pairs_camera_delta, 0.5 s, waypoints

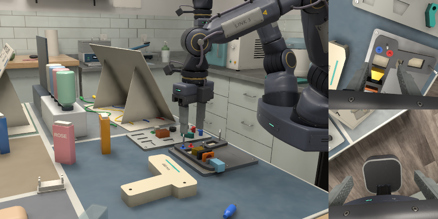R 140 -223 1204, -2 97 26, -5 -26 96, 110. L 74 46 838, -2 97 26, 74 -16 65, 50. Base. Camera 1195, 2 -97 -26

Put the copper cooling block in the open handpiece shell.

R: position x=+0 y=+0 z=+1 | L: position x=-74 y=-20 z=+134 rotation rx=-0.2 ry=+13.7 rz=+3.3 | base forward=+0 left=+0 turn_left=+0.0
